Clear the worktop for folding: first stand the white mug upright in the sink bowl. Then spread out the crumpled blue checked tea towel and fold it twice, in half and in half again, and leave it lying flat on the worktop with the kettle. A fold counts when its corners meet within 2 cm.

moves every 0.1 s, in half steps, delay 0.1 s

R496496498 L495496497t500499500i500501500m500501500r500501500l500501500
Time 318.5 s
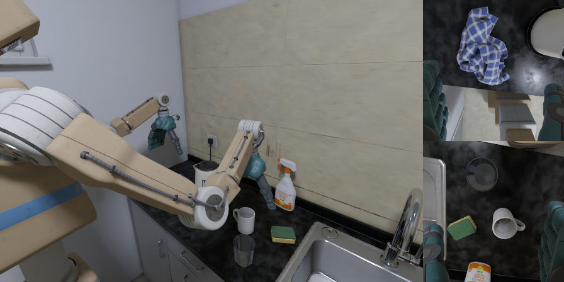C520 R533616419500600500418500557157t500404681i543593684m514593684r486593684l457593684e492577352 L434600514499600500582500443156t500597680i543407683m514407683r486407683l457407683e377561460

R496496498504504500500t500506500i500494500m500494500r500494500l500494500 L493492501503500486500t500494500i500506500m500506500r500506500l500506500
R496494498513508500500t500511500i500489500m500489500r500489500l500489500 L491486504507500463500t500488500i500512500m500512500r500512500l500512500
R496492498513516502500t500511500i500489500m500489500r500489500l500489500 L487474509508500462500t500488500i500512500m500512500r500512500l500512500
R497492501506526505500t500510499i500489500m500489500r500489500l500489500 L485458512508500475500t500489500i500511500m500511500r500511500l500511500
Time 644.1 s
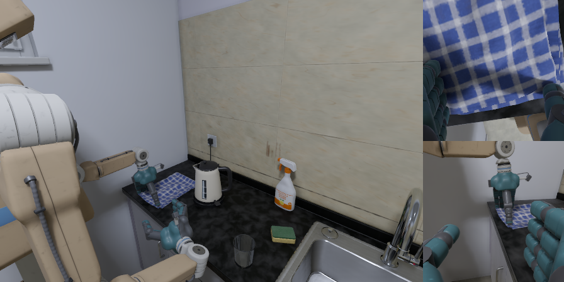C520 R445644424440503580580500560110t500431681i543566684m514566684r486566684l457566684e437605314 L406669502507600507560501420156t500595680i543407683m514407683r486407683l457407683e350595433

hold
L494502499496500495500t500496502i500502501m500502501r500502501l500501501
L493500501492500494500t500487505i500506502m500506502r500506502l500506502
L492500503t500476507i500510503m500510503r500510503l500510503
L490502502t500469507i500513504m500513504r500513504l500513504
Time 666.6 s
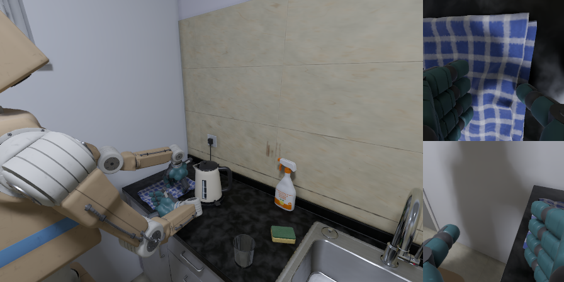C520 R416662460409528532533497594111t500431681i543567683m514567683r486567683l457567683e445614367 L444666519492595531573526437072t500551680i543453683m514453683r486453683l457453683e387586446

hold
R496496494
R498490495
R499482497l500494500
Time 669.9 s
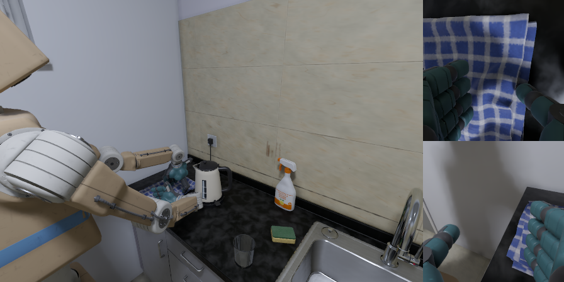C520 R417661470409528531532499595110t500431681i543567684m514567684r486567684l457567684e450605379 L444666519492595531574526438072t500550680i543453683m514453683r486453683l457453683e387586446

R495498488
R494498486l500499500
R494498486
R494498486
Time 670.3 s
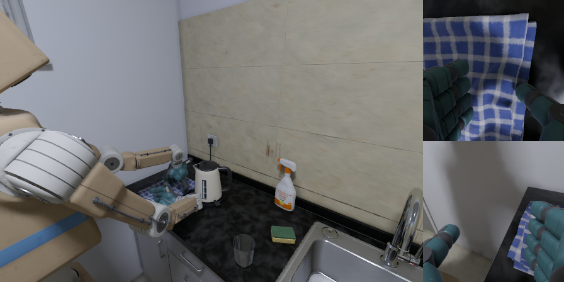C520 R416661468409528531532499595110t500431681i543567684m514567684r486567684l457567684e449607377 L444666519492595531574526438072t500550680i543453683m514453683r486453683l457453683e387586446

R495498488 Lt500502501
R495498488
R495498488l500499499
R495498488l500498499
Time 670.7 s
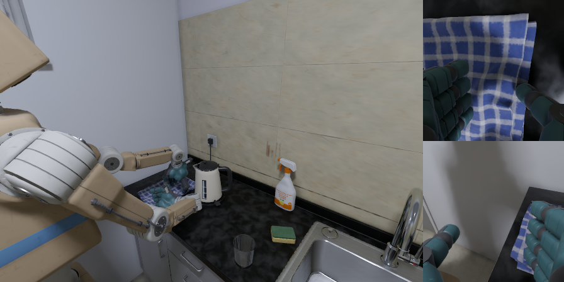C520 R416661467409528531532499595110t500431681i543567684m514567684r486567684l457567684e447609375 L444666519492595531573526438072t500550681i543453683m514453683r486453683l457453683e387586446

R495498488
hold
R496498491 Lt500502500
hold
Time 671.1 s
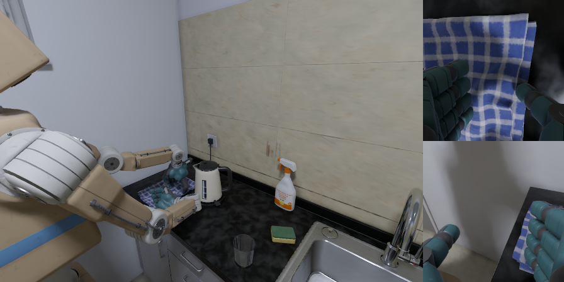C520 R415661466409528531532499595110t500431681i543567683m514567683r486567683l457567683e447609374 L444666519492595531574526438072t500550681i543453683m514453683r486453683l457453683e387586446

hold
hold
R498490495l500497500 L494492495
R498480495 L492482494
R501472494 L494472495
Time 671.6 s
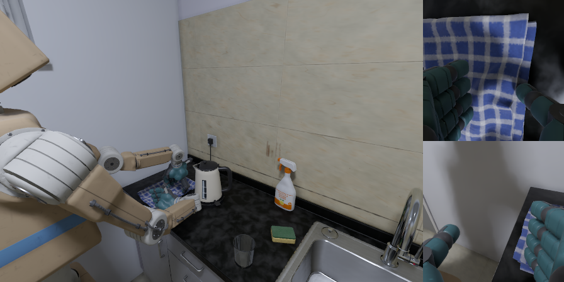C520 R415660466409528531532499595110t500431681i543567684m514567684r486567684l457567684e446610373 L444665519492595531573527438072t500551680i543453683m514453683r486453683l457453683e387587445

R503466490499502502500l500499500 L496466495500498500500t500499500
R508466475501506503500 L496464500499494497500t500499500
R515470458503510504500 L493466505499488493500
R521474446504512505500 L490470511497480487500
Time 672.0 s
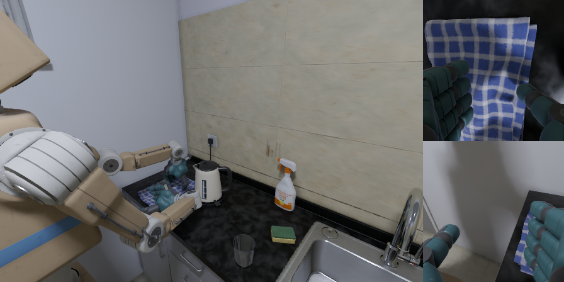C520 R417654463410527534536500593110t500431681i543566684m514566684r486566684l457566684e442616364 L443659520492595530576525440073t500551681i543453683m514453683r486453683l457453683e385588445

R523476438505512507500 L488476514495474484500
R525478434505514507500 L486478518494470481500
R525480434504516509500 L487478520494470481500
R527482433506520510500 L486480518494470481500
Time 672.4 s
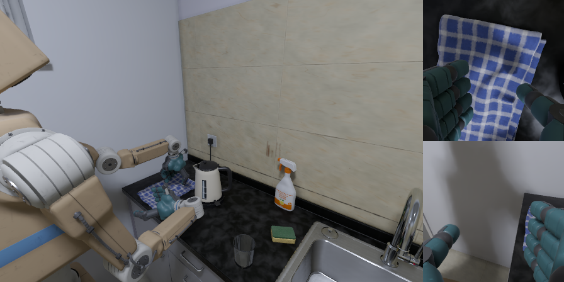C520 R423649450414523545546498589110t500431681i543566684m514566684r486566684l457566684e437623346 L441655524498597526589513457073t500551681i543453683m514453683r486453683l457453683e381588450

R527486433506522510500 L488482519496470482500
R527490433506522510500 L491488518496470482500
R529492434508524511500 L494492517495470479500
R529492434508526511500 L494498515495470479500
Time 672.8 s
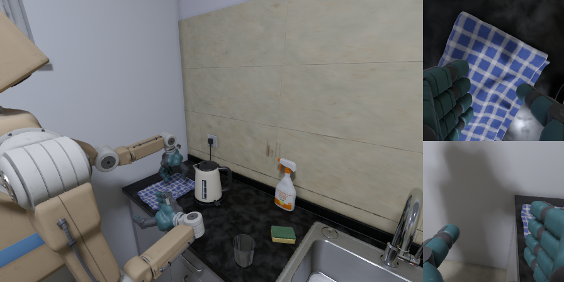C520 R429646436421516560560498580110t500431681i543566684m514566684r486566684l457566684e433625326 L440652529506597522598498479073t500551681i543453683m514453683r486453683l457453683e377587454

R527492433506526510500 L496502516496470482500
R527494435506526510500 L498504517496470482500
R526494439509524509500 L498502517497470480500
R521494455507518508500 L497506514495470479500
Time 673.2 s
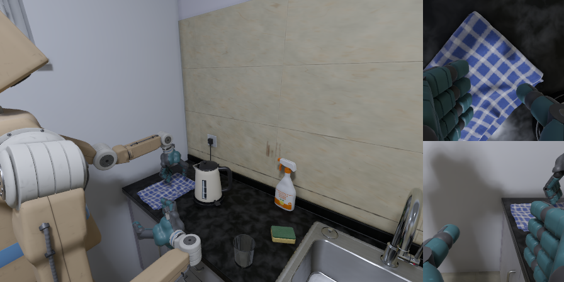C520 R436645422434507575575499566110t500431681i543566684m514566684r486566684l457566684e427624306 L440653533515597521599484503073t500551681i543453683m514453683r486453683l457453683e374587457

R513496471504512506500 L497506514494470481500
R505498487 L498504517496472482500
R500498496 L498504517497472480500
L496506516495470479500
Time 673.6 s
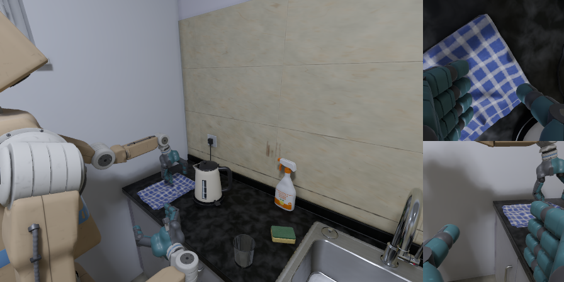C520 R438645417440503580580500560110t500431681i543566684m514566684r486566684l457566684e426623302 L440655537524595522592470526073t500551681i543453683m514453683r486453683l457453683e370587458

L497504514494470481500
L498504513496472482500
L499504511497474483500
L498508508497480487500
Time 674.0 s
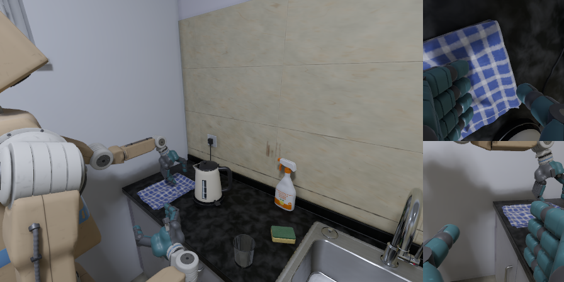C520 R438645417440503580580500560110t500431681i543566684m514566684r486566684l457566684e426623301 L440657541532591524579460547073t500551681i543453683m514453683r486453683l457453683e368589459

L497512505497486492500
L497518501
L498518499
L499514497
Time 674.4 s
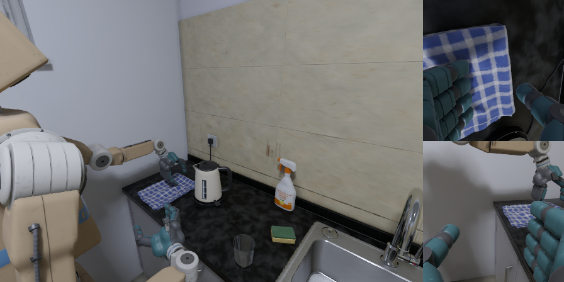C520 R438645417440503580580500560110t500431681i543566684m514566684r486566684l457566684e426623302 L440661542535590526572457554073t500551681i543453683m514453683r486453683l457453683e368587459

L498510495
L496508494
L497506496
L497504496
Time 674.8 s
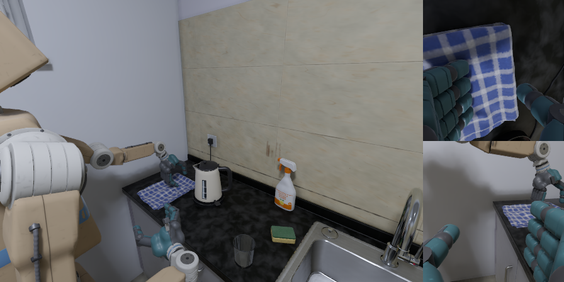C520 R438645417440503580580500560110t500431681i543566684m514566684r486566684l457566684e426623302 L440664542535590526572457554072t500551681i543453683m514453683r486453683l457453683e369586460

L496504494
hold
L497504496
hold
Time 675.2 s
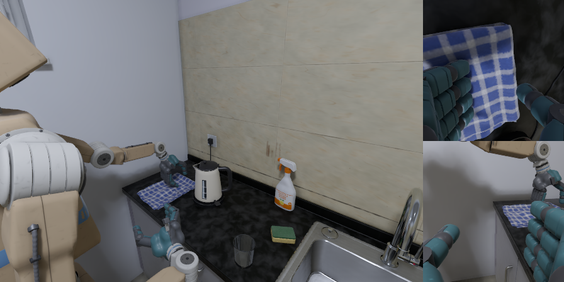C520 R438645417440503580580500560110t500431681i543566684m514566684r486566684l457566684e427623302 L440665542534590526572457554072t500551681i543453683m514453683r486453683l457453683e370585460

hold
L495504493i500499501m500499501r500499501l500499501
L492504489500500500500
L488506485499500502500
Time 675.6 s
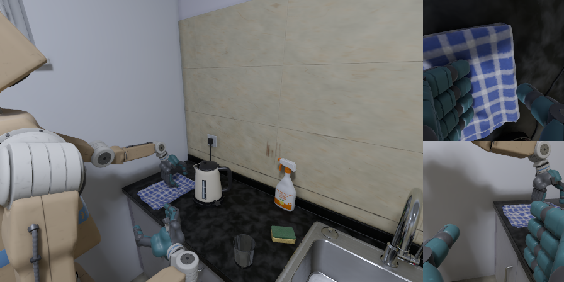C520 R438645417440503580580500560110t500431681i543566684m514566684r486566684l457566684e427623302 L440665542534590526572457554071t500551681i543454683m514454683r486454683l457454683e370586460

L483506480495500504500
L480508478495500506500
L480508478495500506500i500497500m500497500r500497500l500497500
L481508477495500506500
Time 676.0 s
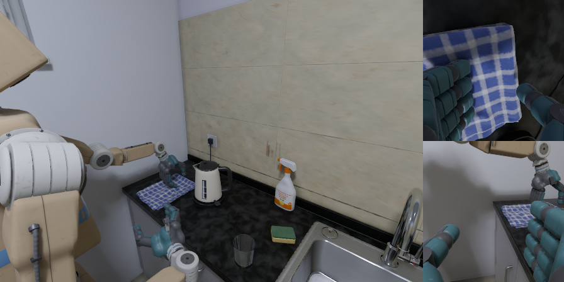C520 R438645417440503580580500560110t500431681i543566684m514566684r486566684l457566684e427623302 L438665540531592523574461555070t500551681i543455684m514455684r486455684l457455684e368588459

L482508477495500506500i500496500m500496500r500496500l500496500
L482508477495500506500
L481508477495500506500
L480508478495500506500
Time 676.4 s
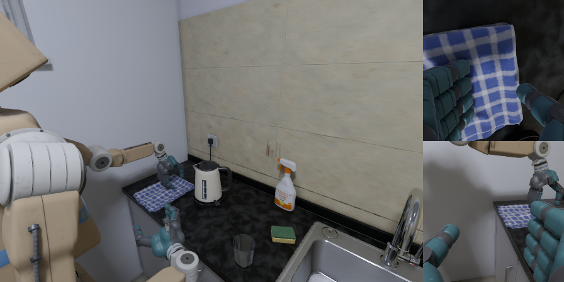C520 R438645417440503580580500560110t500431681i543566684m514566684r486566684l457566684e427623302 L435665536526594520576467556072t500551681i543453684m514453684r486453684l457453684e367590457

L480508478495500506500
L481510479495500506500i500497500m500497500r500497500l500497500
L481510479495500506500
L481510477495500506500
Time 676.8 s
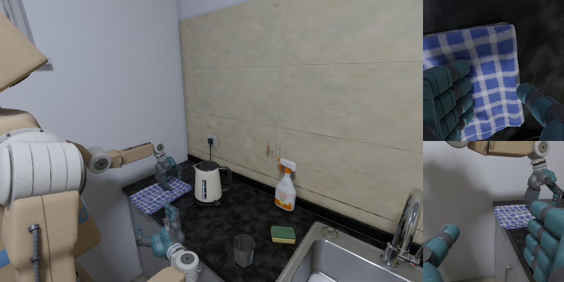C520 R438645417440503580580500560110t500431681i543566684m514566684r486566684l457566684e427623302 L432666533522596516577473557072t500551681i543453683m514453683r486453683l457453683e367591457

L482510477495498504500
L484508483496498503500
L487508486498500504500
hold
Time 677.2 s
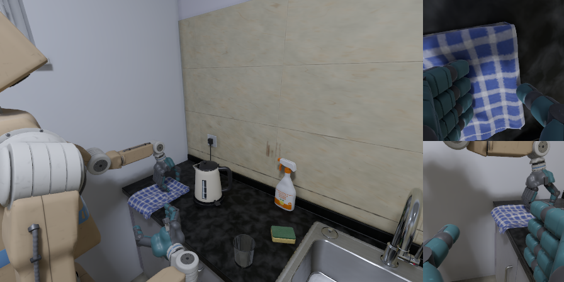C520 R438645417440503580580500560110t500431681i543566684m514566684r486566684l457566684e427623302 L429667530518597514578477559073t500551681i543453683m514453683r486453683l457453683e366592456

Li500498501m500498501r500498501l500498501
hold
hold
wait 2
Li500498500m500498500r500498500l500498500
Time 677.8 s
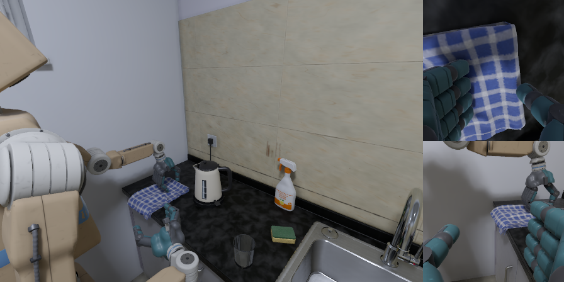C520 R438645417440503580580500560110t500431681i543566684m514566684r486566684l457566684e427623302 L429667530517598514578478559072t500551681i543453684m514453684r486453684l457453684e367592456

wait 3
L491508491
L488508487
L483508480498500499500i500498500m500498500r500498500l500498500
L477508475
L475508474499500502500
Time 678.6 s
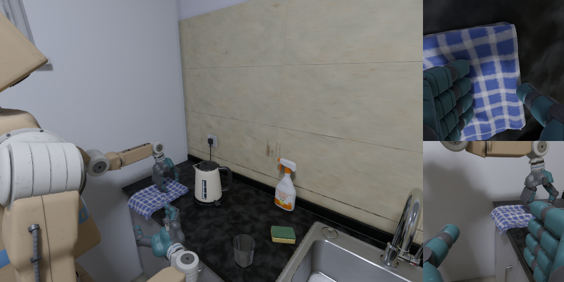C520 R438645417440503580580500560110t500431681i543566684m514566684r486566684l457566684e427623302 L427667528517598513578478559072t500551681i543453684m514453684r486453684l457453684e364596454

L475508474
L475508474
L475508474
L473508473497500501500
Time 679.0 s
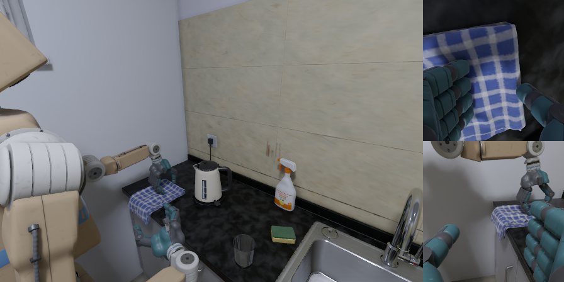C520 R438645417440503580580500560110t500431681i543566684m514566684r486566684l457566684e427623302 L423667523516598513578479559072t500551681i543453683m514453683r486453683l457453683e360601450

L474508476
L474508476499500502500
L475508474
L475508474
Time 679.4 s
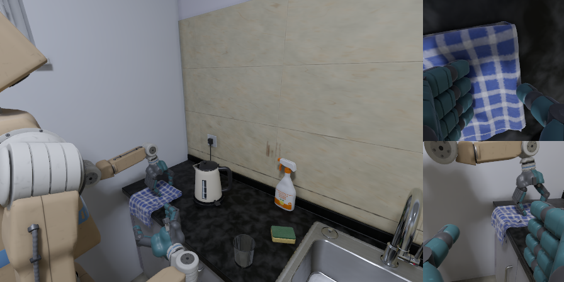C520 R438645417440503580580500560110t500431681i543566684m514566684r486566684l457566684e427623302 L419667519515598512579481559072t500551681i543453683m514453683r486453683l457453683e356605446

L474508476497498501500
L474508476
L478508477499500502500
L481508479
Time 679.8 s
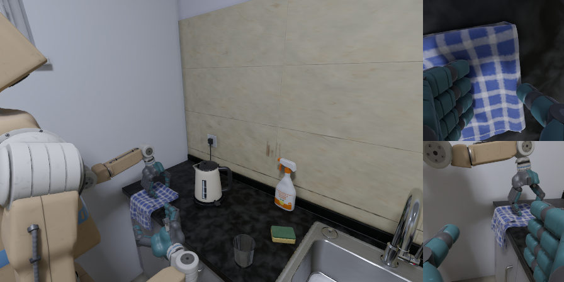C520 R438645417440503580580500560110t500431681i543566684m514566684r486566684l457566684e427623302 L415667514514598511579482559072t500551681i543453683m514453683r486453683l457453683e353608443

L488508485
L491508491
hold
hold
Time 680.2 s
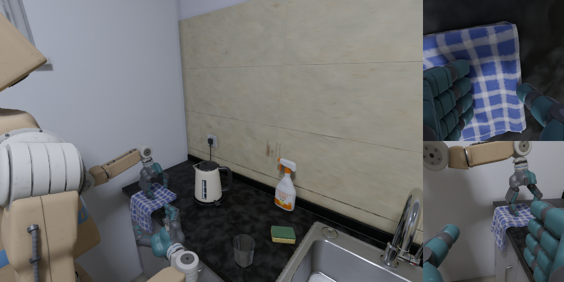C520 R438645417440503580580500560110t500431681i543566684m514566684r486566684l457566684e427623302 L413667513513599511579483559072t500551681i543453683m514453683r486453683l457453683e352609442

hold
hold
hold
hold
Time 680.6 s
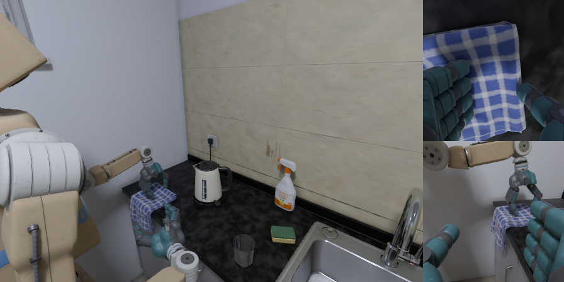C520 R438645417440503580580500560110t500431681i543566684m514566684r486566684l457566684e427623302 L413667513513599510579483559072t500551681i543453683m514453683r486453683l457453683e352609442

hold
hold
hold
hold
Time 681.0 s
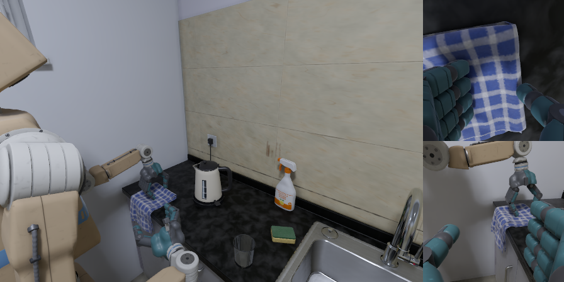C520 R438645417440503580580500560110t500431681i543566684m514566684r486566684l457566684e427623302 L413667513513599510579483559072t500551681i543453683m514453683r486453683l457453683e352609442

hold
hold
hold
hold
